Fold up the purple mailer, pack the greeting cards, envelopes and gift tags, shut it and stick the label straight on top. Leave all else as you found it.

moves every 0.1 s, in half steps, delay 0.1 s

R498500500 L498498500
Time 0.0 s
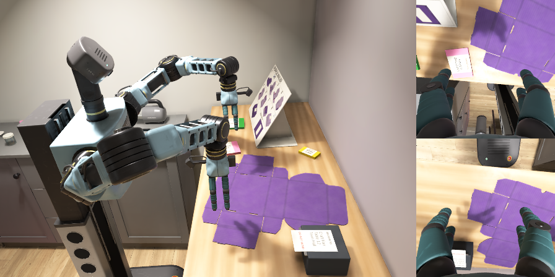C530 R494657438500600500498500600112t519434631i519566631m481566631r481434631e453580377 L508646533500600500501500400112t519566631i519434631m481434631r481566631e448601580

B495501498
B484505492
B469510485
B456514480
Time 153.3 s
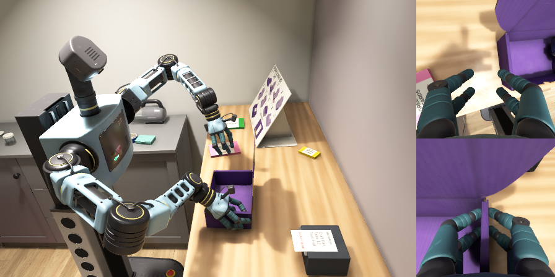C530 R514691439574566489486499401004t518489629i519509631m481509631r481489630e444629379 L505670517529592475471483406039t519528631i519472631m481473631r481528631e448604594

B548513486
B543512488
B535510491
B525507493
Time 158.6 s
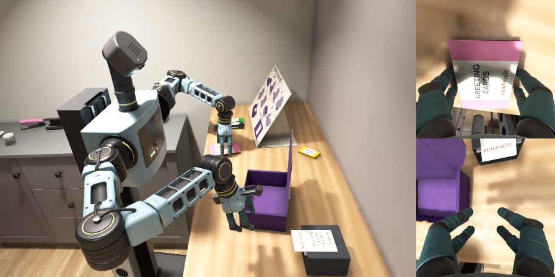C530 R512669419533594510484516403040t519472631i519528631m481528631r481472631e437618361 L500697562491600499512500401100t518557631i519441632m481441631r481559632e446627611

Lt500500501i500498500m500499500r500500499
Lt500493502i500507502m500507502r500494502
Lt500486502i500516503m500516503r500485503
Lt500483501i500525502m500524502r500478502
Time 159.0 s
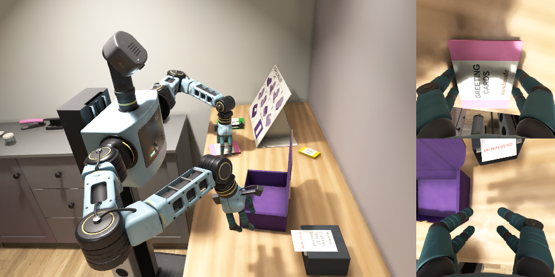C530 R512669419533594510484516403040t519472631i519528631m481528631r481472631e437618361 L500697562491600499512500401096t518555631i519443631m481443631r481556631e446627611

Lr500479502
Lm500524502
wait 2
L498470500
L498438498
L500404494
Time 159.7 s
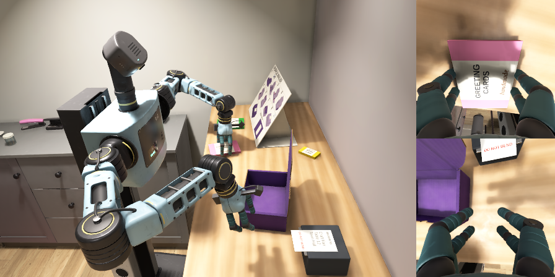C530 R512669419533594510484516403040t519472631i519528631m481528631r481472631e437618361 L500694562491600499512500401094t518554631i519444632m481444632r481554632e446627611

L502388486500504500500
L509398462500520500500
L518424432502540500500
L530454401502560502500
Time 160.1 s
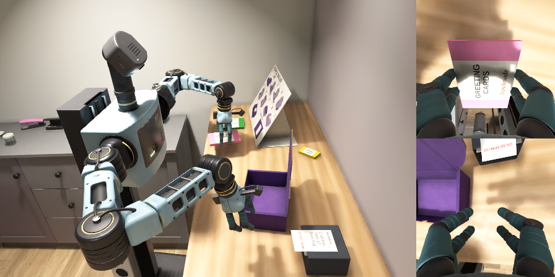C530 R512669419533594510484516403040t519472631i519528631m481528631r481472631e437618361 L501678559492600499507500400094t518554631i519444632m481444632r481554632e447626611

L537476379500570502500
L541488365500576502500
L541494359498578500500e648436415
L541494357498580498500e638442399
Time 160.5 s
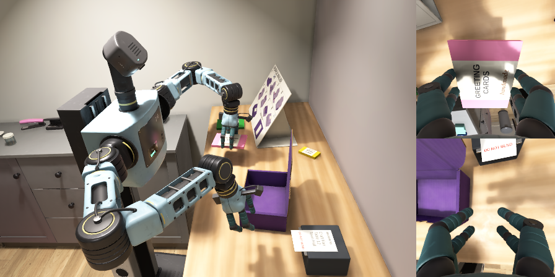C530 R512669419533594510484516403040t519472631i519528631m481528631r481472631e437618361 L507674540491600504468501405094t518554631i519444632m481444632r481554632e469617605

L541496357498580498500e623450387
L541496357498580498500e609462379
L541496357498580500500e597474368
L541496357498580500500e581482368
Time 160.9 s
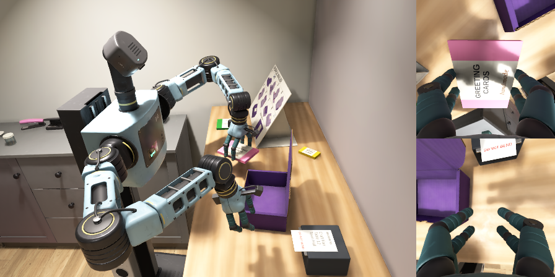C530 R512669419533594510484516403040t519472631i519528631m481528631r481472631e437618361 L514673517494600507430501429094t518554631i519444632m481444632r481554632e490608587

L541494357496580500500
L541496359496580500500
L541494359496580498500
L541496359498580498500
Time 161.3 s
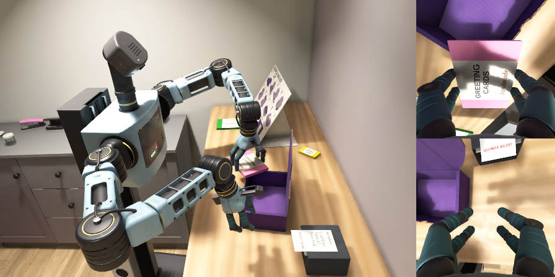C530 R512669418533594510484516403040t519472631i519528631m481528631r481472631e437618361 L522672494496599509406499466094t518554631i519444632m481444632r481554632e503606565

L541496361498578498500
L537496377498570498500
L530496399498558498500
L519498436496538498500
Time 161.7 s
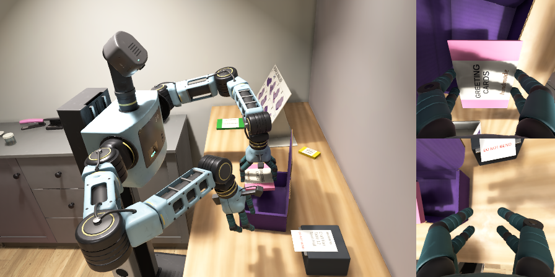C530 R512669418533594510484517403040t519472631i519528631m481528631r481472631e437618361 L529672472500600510400499508094t518554631i519444632m481444632r481554632e507608542

R498498504
L502500490498508498500
L500498500
hold
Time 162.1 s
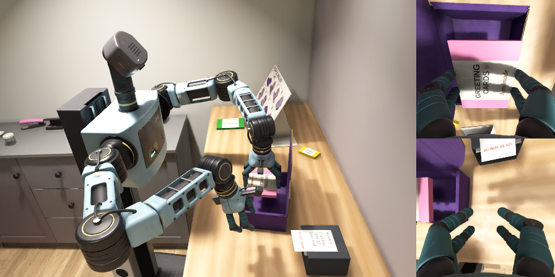C530 R512669418533594511484517403040t519472631i519528631m481528631r481472631e437618361 L530672466502600509402500521094t518554631i519444632m481444632r481554632e507609534

hold
hold
hold
L500498506
hold
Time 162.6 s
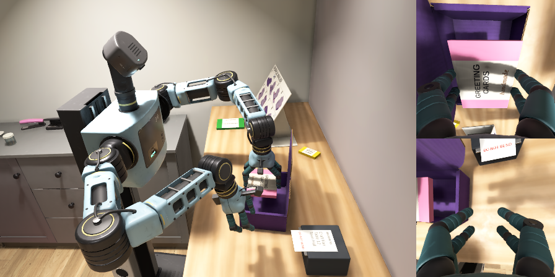C530 R512669418533594511484517403040t519472631i519528631m481528631r481472631e437618361 L530672466502600509402500521094t518554631i519444632m481444632r481554632e507609534

hold
hold
hold
L508528498500502500500
L516560496
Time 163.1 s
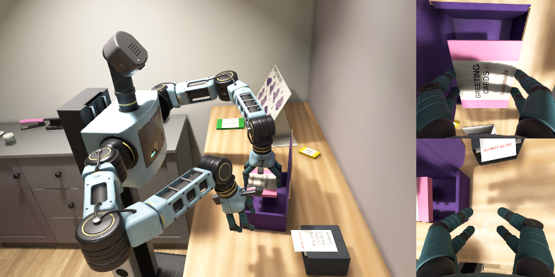C530 R512669418533594511484517403040t519472631i519528631m481528631r481472631e437618361 L531672466502600509402500521094t518554631i519444632m481444632r481554632e507609534

L516592496
L510606498
L502600500
L498582502
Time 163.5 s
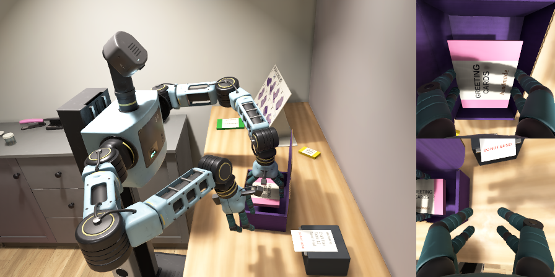C530 R512669418533594511484517403040t519472631i519528631m481528631r481472631e437618361 L533684465502600509402500522094t518554631i519444632m481444632r481554632e507616531

L498552504
Lt500489501i500517502m500517502r500485502
L498508502t500496501i500506501m500506501r500495501
Lt500501500i500499500m500499500r500501500
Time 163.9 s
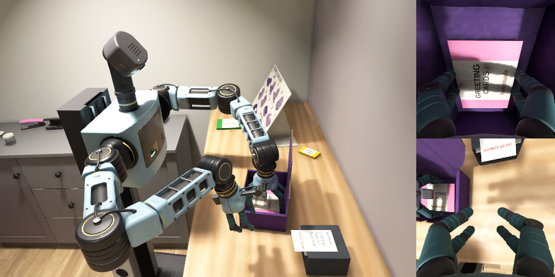C530 R512669418533594511484517403040t519472631i519528631m481528631r481472631e437618361 L533695465502600509402500522094t518554631i519444632m481444632r481554632e507621530

Lt500503500i500497500m500497500r500503500
Lt500505500i500495500m500495500r500505500
Lt500509500i500493500m500492500r500508500
Lt500507500i500495500m500495500r500506500
